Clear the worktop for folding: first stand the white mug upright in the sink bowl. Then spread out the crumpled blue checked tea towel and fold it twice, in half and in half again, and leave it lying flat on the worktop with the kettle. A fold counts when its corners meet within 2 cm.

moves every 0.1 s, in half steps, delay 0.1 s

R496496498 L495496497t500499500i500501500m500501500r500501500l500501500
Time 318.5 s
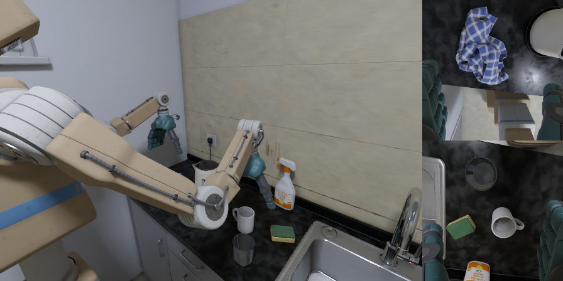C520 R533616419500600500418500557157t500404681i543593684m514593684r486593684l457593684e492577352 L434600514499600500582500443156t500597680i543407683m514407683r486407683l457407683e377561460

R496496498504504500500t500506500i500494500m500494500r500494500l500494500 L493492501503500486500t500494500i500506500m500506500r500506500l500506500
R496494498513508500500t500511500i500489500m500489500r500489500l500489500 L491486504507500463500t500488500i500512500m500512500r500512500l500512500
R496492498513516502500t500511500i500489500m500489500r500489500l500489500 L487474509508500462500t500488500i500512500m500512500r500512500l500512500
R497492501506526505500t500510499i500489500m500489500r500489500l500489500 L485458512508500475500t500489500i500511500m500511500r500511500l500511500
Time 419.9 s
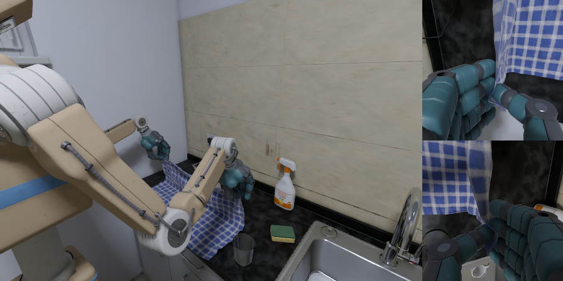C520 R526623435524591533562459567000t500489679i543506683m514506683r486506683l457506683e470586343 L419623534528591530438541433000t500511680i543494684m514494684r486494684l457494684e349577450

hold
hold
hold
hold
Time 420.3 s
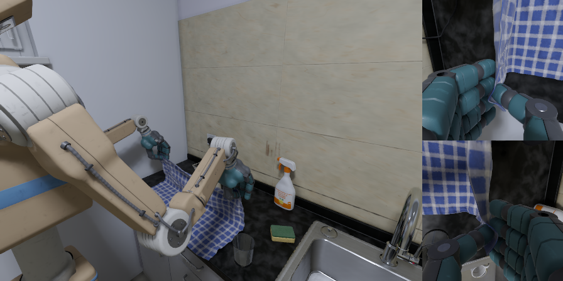C520 R526623435524591533562459567000t500489679i543506683m514506683r486506683l457506683e470586343 L419623534528591530438541433000t500511680i543494684m514494684r486494684l457494684e349577450

hold
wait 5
R497498496 L497496496
R491502491503500499500 L491500491503500499500
R484508483506500496500 L483506485505500496500
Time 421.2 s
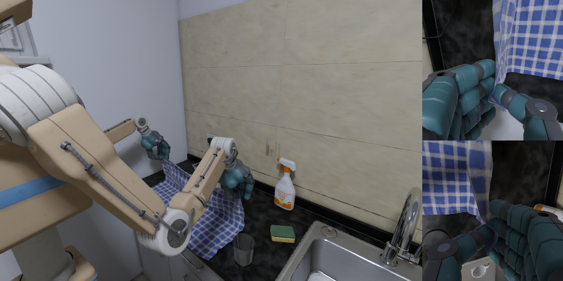C520 R525623434524591534562459567000t500489679i543506683m514506683r486506683l457506683e470587342 L419623534528591531438542434000t500511680i543494684m514494684r486494684l457494684e348577449

R470516471509500491500 L469516473509500491500
R457522460513500488500 L458522463514500487500
R451526455516500486500 L453528460514500485500
R451530455516500486500 L455530461514500485500
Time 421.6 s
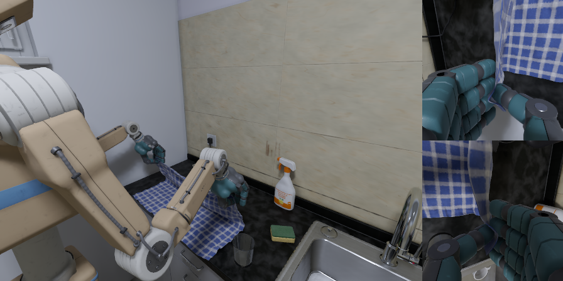C520 R517628427531585542558448562000t500489679i543506683m514506683r486506683l457505683e455594330 L411628527536585538442552438000t500512680i543494684m514494684r486494684l457494684e336587437

R456534459516500486500 L456534464516500486500
R460536464515498488500 L461536467516500486500
R462536465515498488500 L465538468514500487500
R465538467515500488500 L466538469514500487500
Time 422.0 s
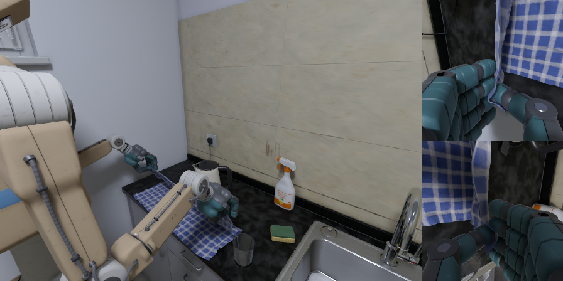C520 R508636419539576552552435556000t500489679i543505683m514506683r486505683l457505683e435598317 L402637520544576548448565444000t500512680i543494684m514494684r486494684l457495684e324593422

R467540468515500488500 L468540470514502487500
R467542468515498488500 L470542471514500487500
R469544468514498487500 L472544472514500487500
R472544472513500488500 L472542475513500488500
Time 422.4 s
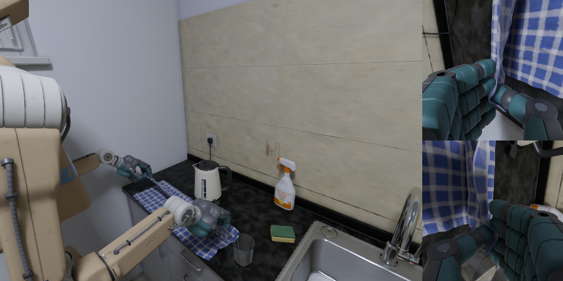C520 R501646412545566560544425549000t500489679i543505683m514505683r486505683l457505683e418596309 L396646514552566555455575452000t500512680i543495684m514495684r486494684l457495684e316596409

R476538477512500490500 L477538479512500490500
R480532481511500492500 L482532482511500492500
R484532483510500494500 L484530483508500493500
R484532483507500495500 L486530484508500493500
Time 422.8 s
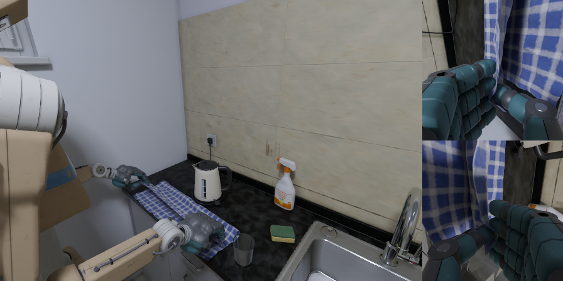C520 R497654408549558565539418542000t500489679i543505683m514505683r486505683l457505683e411594305 L391654510556558559460582458000t500512680i543495684m514495684r486495684l457495684e313596402

R484532483507500495500 L488530485508500493500
R485530486508500493500 L486532484508500493500
R486532484508500493500 L485530486508500493500
R485532486507498495500 L487530486505500494500
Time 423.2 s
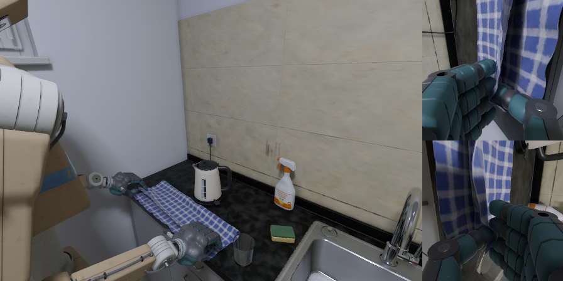C520 R493661405552551568535414537000t500489679i543505683m514505683r486505683l457505683e408593304 L388662507559551563465586463000t500512680i543495684m514495684r486495684l457495684e313596399

R486526488507498495500 L490526488505500494500
R492518489505500496500 L491520491506500496500
R497510489 L494508495
hold
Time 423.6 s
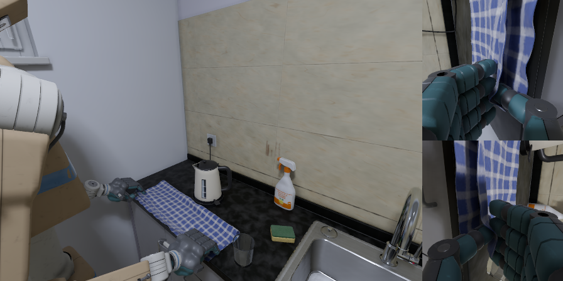C520 R491666403553547570532412535000t500489679i543505683m514505683r486505683l457505683e408593304 L386666506560547565468588466000t500512680i543495684m514495684r486495684l457495684e313596399

hold
hold
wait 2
L502496496
hold
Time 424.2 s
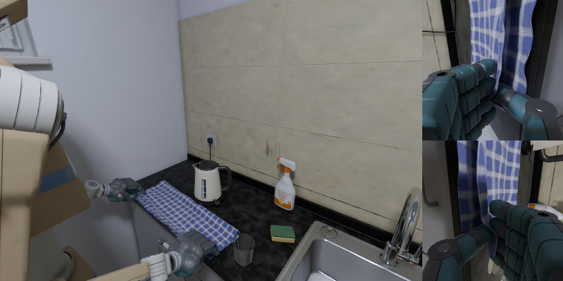C520 R491666403553548570532412535000t500489679i543505683m514505683r486505683l457505683e408593304 L386666506560547564468588466000t500512680i543495684m514495684r486495684l457495684e313596399

hold
hold
R501498498501500498500
hold
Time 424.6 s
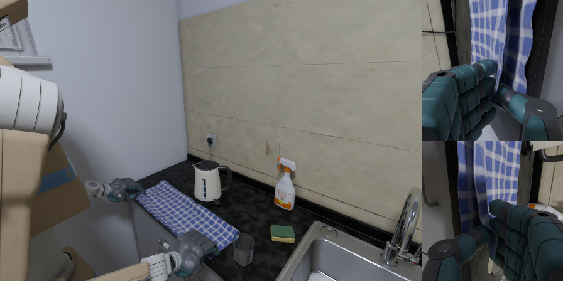C520 R491666403553547570532412535000t500489679i543505683m514505683r486505683l457505683e408593304 L387666506560547564468588466000t500512680i543495684m514495684r486495684l457495684e313596399

hold
hold
R502492505499500502500 L502494501
R508484511498500504500 L504490502
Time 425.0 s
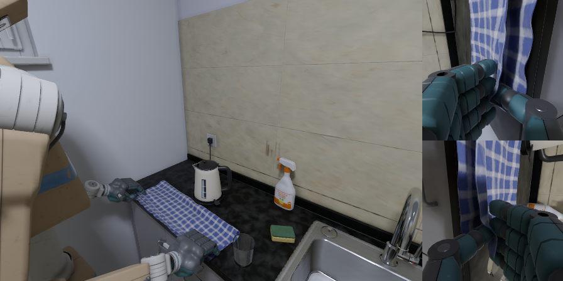C520 R492666404553548570532412535000t500489679i543505683m514505683r486505683l457505683e408593304 L387666506560547564468588466000t500512680i543495684m514495684r486495684l457495684e313596399

R517474520495500506500 L509486505497500501500
R522470523491500509500 L511482505496500503500
R528464525489502508500 L512480508498500504500
R533456532488502510500 L512478511496500503500
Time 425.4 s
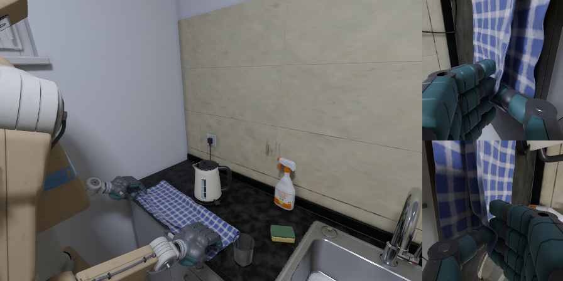C520 R496660409551555567537416540000t500489679i543505683m514505683r486505683l457505683e411595307 L389664507559549563466587464000t500512680i543495684m514495684r486495684l457495684e314596400

R536448539486500513500 L514474512496500503500
R539444542485500512500 L516472513495500504500
R537446541485502512500 L517474511495500504500
R537446541486502513500 L514474512495500504500
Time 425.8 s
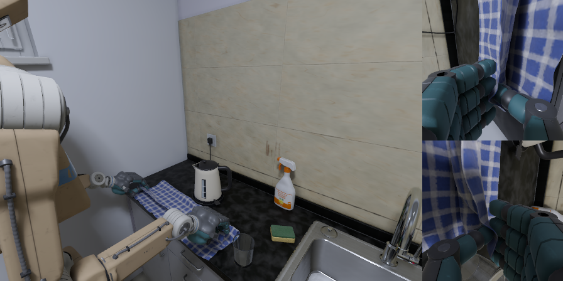C520 R504649418545566560545425549000t500489679i543505683m514505683r486505683l457505683e423597314 L392659510558553562464585461000t500512680i543495684m514495684r486495684l457495684e315596402

R537446541486500513500 L514474512495500504500
R537446541485500512500 L514472512498500504500
R537446541485500512500 L515472510498500504500
R536448543486500513500 L515474510495500504500
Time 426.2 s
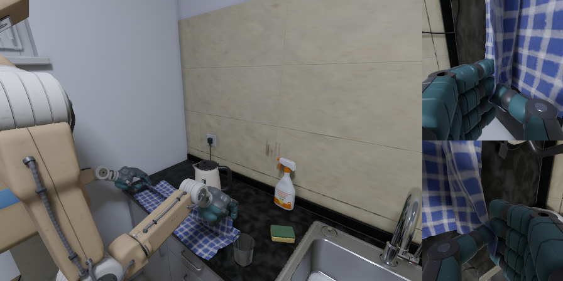C520 R513638428538577551552436556000t500489679i543505683m514506683r486506683l457505683e441597326 L395654513556557560461582458000t500512680i543495684m514495684r486495684l457495684e316596405

R535448541486500513500 L516474513495500504500
R535448538485500512500 L514476512496500503500
R530452533488500510500 L512478508496500503500
R521466524492500507500 L508482506
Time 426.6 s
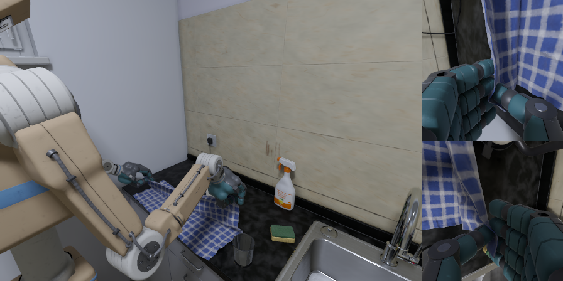C520 R520628437531585543558447562000t500489679i543506683m514506683r486506683l457505683e459592339 L399649516554561558459579455000t500512680i543495684m514495684r486495684l457495684e319596409

R511482510
R498498495501500498500 L497498496
R487514482505500494500 L493504492
R478528473512500490500 L489510490504500497500
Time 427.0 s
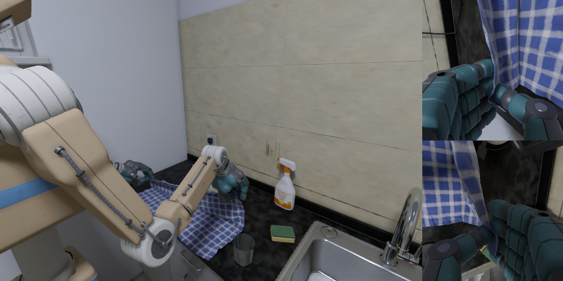C520 R521627437531585543558448563000t500489679i543506683m514506683r486506683l457505683e459592339 L399649516554561558458579455000t500512680i543495684m514495684r486494684l457495684e319596409

R475536469515500488500 L486512488
R474538467514500487500 L487514486504500497500
R474536467514500487500 L490514488505500496500
R474536467513500488500 L489516490
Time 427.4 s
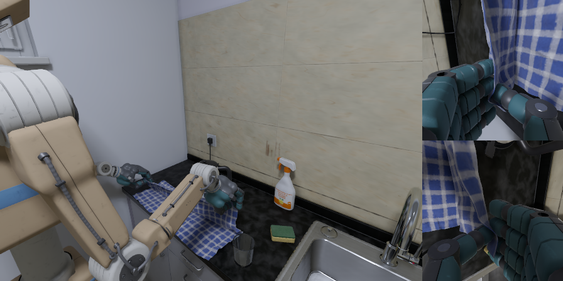C520 R515636430538577551552436557000t500489679i543505683m514506683r486506683l457505683e445597328 L396653514556558560460582458000t500512680i543495684m514495684r486495684l457495684e317596406

R473538466513500488500 L488514489504502497500
R471538465513500488500 L487514486505502496500
R469538464513500488500 L487514486505500496500
R469536464513500491500 L486514488504500497500
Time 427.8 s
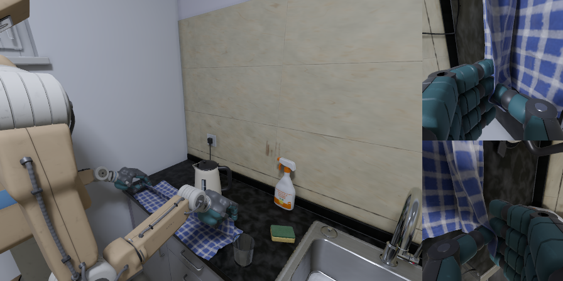C520 R509644423545568558546427550000t500489679i543505683m514505683r486505683l457505683e430598318 L394657512558555561462584460000t500512680i543495684m514495684r486495684l457495684e315596403

R472538463513498491500 L486514488504500497500
R471538465512498490500 L488514487504500497500
R473536466510500489500 L488514487504500497500
R473532468509500491500 L490510488504500497500
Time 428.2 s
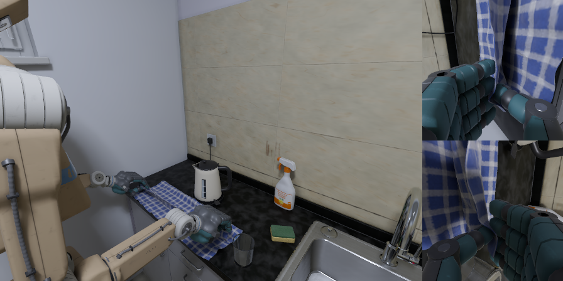C520 R503653416549559564540420544000t500489679i543505683m514505683r486505683l457505683e419596311 L391660509559552562464585462000t500512680i543495684m514495684r486495684l457495684e314596401

R476526472507498495500 L489510490502500496500
R478524473506498496500 L489510490502500496500
R480524474506498496500 L492508489503500499500
R479524476507500495500 L492508489503500499500
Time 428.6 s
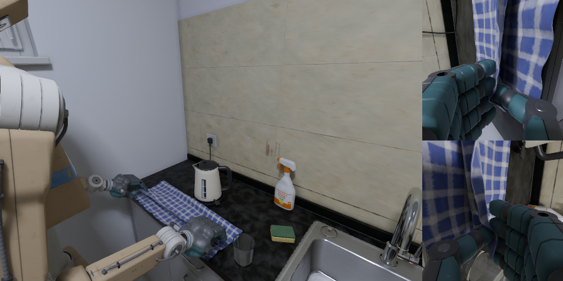C520 R498659410550554568536416540000t500489679i543505683m514505683r486505683l457505683e414595307 L389663508560550563466587464000t500512680i543495684m514495684r486495684l457495684e313596400

R477524475507500495500 L491508491504500497500
R477522475506498496500 L491510491
R480520474506498496500 L491508491501500498500
R484516478506498496500 L493506492501498498500
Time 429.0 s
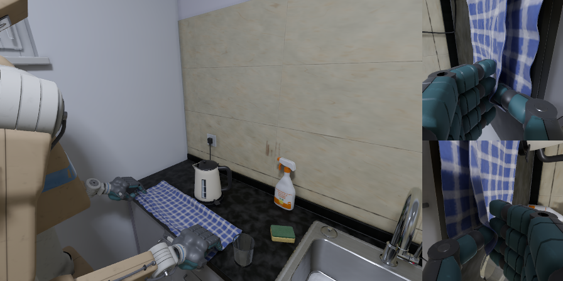C520 R493664405552548570533413536000t500489679i543505683m514505683r486505683l457505683e410594304 L387666506560548564467588465000t500512680i543495684m514495684r486495684l457495684e313596399

R489514483 L495504493503498499500
R496506491501500498500
hold
hold
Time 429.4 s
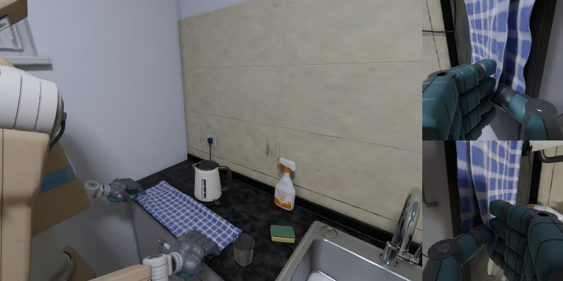C520 R492666403552547571532412535000t500489679i543505683m514505683r486505683l457505683e409593303 L386667505560547565468588466000t500512680i543495684m514495684r486495684l457495684e313596398

R499498497
hold
hold
hold
hold
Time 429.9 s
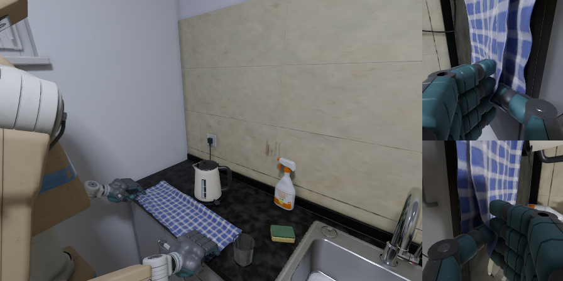C520 R492666403552547571532412535000t500489679i543505683m514505683r486505683l457505683e409593303 L386667505560547565468588466000t500512680i543495684m514495684r486495684l457495684e313596398

hold
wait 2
Rt500523488i500490495m500490495r500490495l500490495 Lt500475487i500510495m500510495r500510495l500510495
Rt500512493i500498497m500498497r500498497l500498497 Lt500486492i500502497m500502497r500502497l500502497
Rt500495499i500511500m500511500r500511500l500511500 L499494497t500504498i500489499m500488500r500488500l500489499
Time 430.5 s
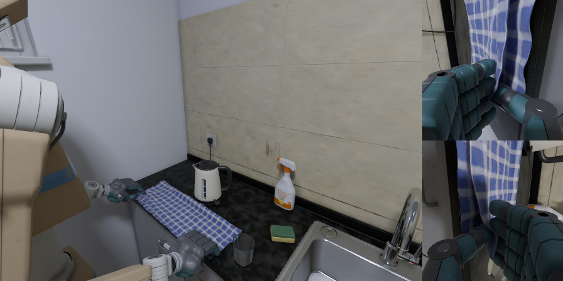C520 R492666403552547571532412535000t500489679i543506683m514506683r486506683l457506683e409593303 L386667505560547565468588466000t500512680i543494683m514494683r486494683l457494683e313596398

Rt500485501i500515500l500515500 Lt500514501i500486500m500489500r500489500l500486500
Rt500482502i500515501m500510500r500510500l500515501 Lt500517501i500485500m500484500r500484500l500485500
Rt500486503m500511501r500511501 Lt500514502
Rm500507500r500507500 Li500494500m500494500r500494500l500494500
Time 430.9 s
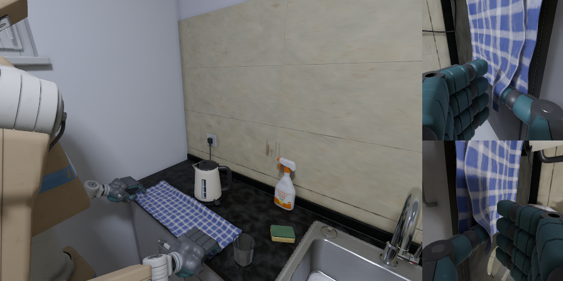C520 R492666403552547571532412534016t500479679i543520683m514520683r486520683l457520683e409593303 L386666505560547565468588466017t500521679i543479683m514479683r486479683l457479683e313596398

Rt500492501 L499502497500502500500t500508501
Rt500492502m500501500r500501500 Lt500508501
Rt500491502 L499502497500500500500t500509501
Rt500490502 Lt500510502
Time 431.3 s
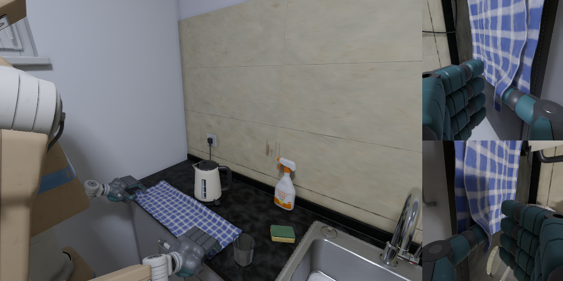C520 R492666403552547571532412534020t500478679i543523684m514523684r486523684l457523684e409593303 L386666505561547564468588466020t500522679i543477683m514477683r486477683l457477683e313596399

R501500498t500489502 Lt500511502
Rt500488503 L499500497t500511503
R501500498 L497500496t500512503
R501500498t500488503 L497500496
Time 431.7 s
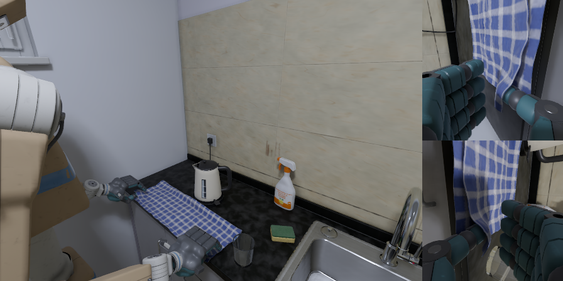C520 R492665403552547571532412534022t500476679i543523684m514523684r486523684l457523684e409593303 L386665506560547564468588466022t500524679i543477683m514477683r486477683l457477683e313596399

R501498498 L497498496t500511503
R502498496 L497498496t500511503
R502498492t500489502 L493498496
R502500487 L488498494
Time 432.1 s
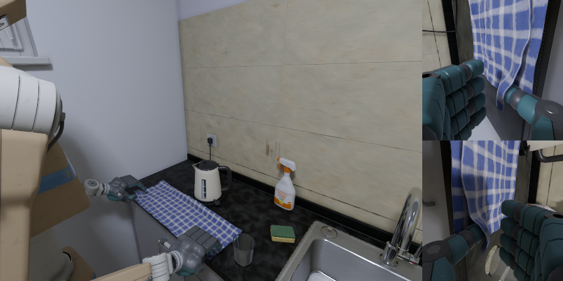C520 R493665403552547571532412534025t500473680i543523684m514523684r486523684l457523684e409593303 L386665506560547564468588465025t500527680i543477683m514477683r486477683l457477683e312596399

R501500480 L479500494
R499502470 L471500492t500508502
R499502466t500492502 L469498491
R500502464 L469498491
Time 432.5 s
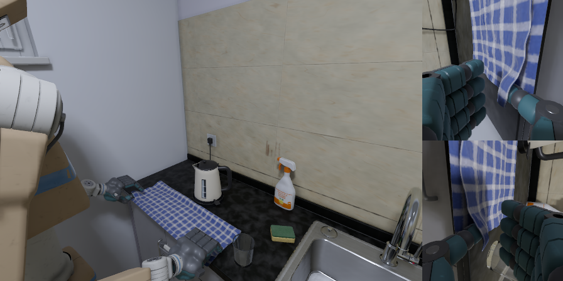C520 R493665398552547571532412534026t500471680i543523684m514523684r486523684l457523684e409592299 L381665505561547564468588466027t500530681i543477683m514477683r486477683l457477683e308595397

R500500464497500501500t500493502 L467498490t500505501
R499496463496500503500t500495502 L468496488499500502500t500504501
R493490461495500504500t500497501 L466490483498500504500
R489484456493500505500t500504499 L466484478498500504500t500498499
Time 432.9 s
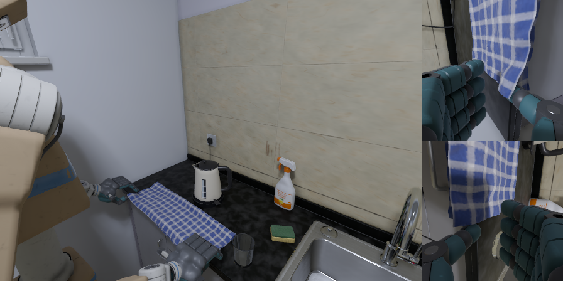C520 R492664391551550570534413536031t500466682i543523684m514523684r486523684l457523684e408590293 L374665502560548564467587465030t500533682i543477683m514477683r486477683l457477683e302594395

R483484453492500507500t500507498 L464480475495500504500t500495498
R483484455492500507500 L468480475495500504500t500494498
R489486465495500506500 L476486481496500503500
R494490477495500504500 L484490487
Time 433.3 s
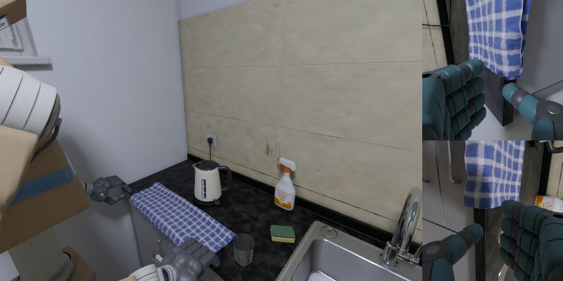C520 R488661382548556567539418541026t500472681i543523684m514523684r486523684l457523684e404586286 L366662497558552562464585462026t500529681i543477683m514477683r486477683l457477683e296591390

R498494490 L495492493499500502500
R500498496
L503498499
hold
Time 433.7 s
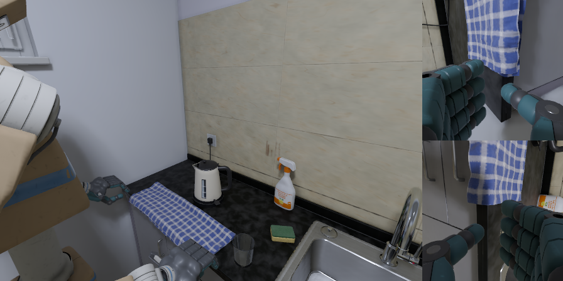C520 R488661380548558566539418542025t500473680i543523684m514523684r486523684l457523684e404586285 L366661497558553562464585461025t500527680i543477683m514477683r486477683l457477683e295591389

hold
hold
hold
hold
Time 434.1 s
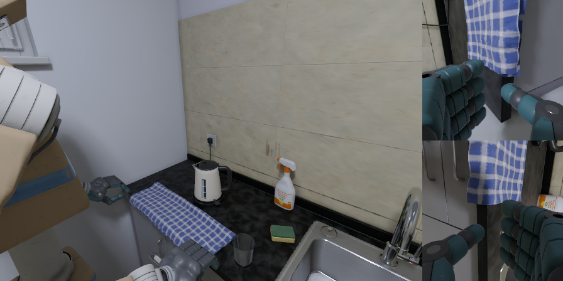C520 R488661380548558566539418542025t500473680i543523684m514523684r486523684l457523684e404586285 L366661497558553562464585461025t500527680i543477683m514477683r486477683l457477683e295591389

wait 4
Ri500499500m500499500r500499500l500499500
R499496502499500502500t500505500i500495500m500495500r500495500l500495500 L504494497498496499500t500495500i500504500m500504500r500504500l500504500
R499496506496500503500 L508494497494492499500
R499492515493500505500t500505500i500495500m500495500r500495500l500495500 L514492498489486499500i500504500m500504500r500504500l500504500
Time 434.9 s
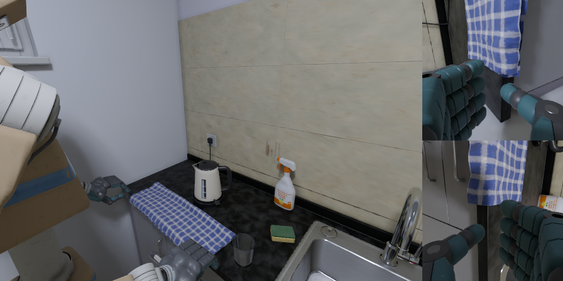C520 R488661381547559566540419543019t500475680i543520684m514520684r486520684l457520684e404586286 L367661497556554562465584458020t500525680i543479683m514479683r486479683l457479683e296591389

R502492519489500508500t500505500i500495500m500495500r500495500l500495500 L518490500485480499500t500495500i500504500m500504500r500504500l500504500
R504490522486502511500t500505500i500495500m500495500r500495500l500495500 L524488501480474499500t500495500i500504500m500504500r500504500l500504500
R504488527484502514500t500505500i500495500m500495500r500495500l500495500 L528488503475466501500t500495500i500504500m500504500r500504500l500504500
R504488531481502515500t500505500i500495500m500495500r500495500l500495500 L532486503471460499500t500495500i500504500m500504500r500504500l500504500
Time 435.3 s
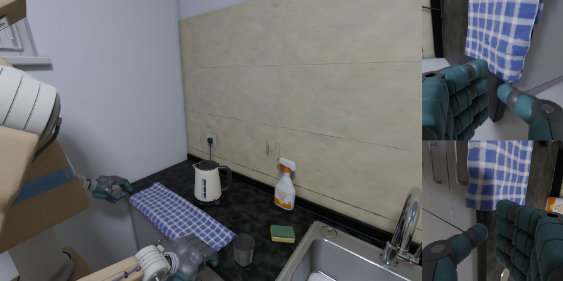C520 R488659387543569559547428551009t500480680i543514684m514514684r486514684l457514684e405589291 L371660497544564563475576440011t500520680i543484683m514484683r486484683l457484683e304594387

R505486534478500516500t500505500i500495500m500495500r500495500l500495500 L536484505469456500500t500495500i500504500m500504500r500504500l500504500
R505484539477502518500t500505500i500495500m500495500r500495500l500495500 L539482507466454501500t500495500i500504500m500504500r500504500l500504500
R504484540475502519500t500505500i500496500m500496500r500496500l500496500 L540482505464452500500t500495500i500504500m500504500r500504500l500504500
R504486540475502519500t500505500i500497500m500497500r500497500l500497500 L540484505465452498500t500495500i500504500m500504500r500504500l500504500
